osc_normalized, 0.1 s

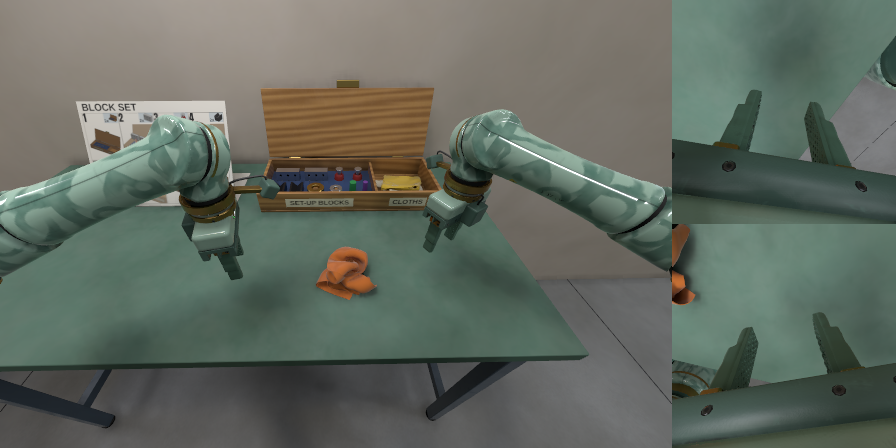R 508 -215 979, 1 1 -100, 53 -85 -1, 54. L 439 180 994, 0 1 -100, -97 -24 0, 43. Base. Head 0 43. Camera 164 0 1342, 73 0 -68, 0 -100 0

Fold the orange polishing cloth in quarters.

[-0.019, 0.053, -0.024, 0.000, -0.001, 0.105, 0.02, 0.000, 0.000, 0.000, 0.000, 0.000, 0.000, 0.22, 0.000, 0.000, 0.000, 0.000, 0.000]
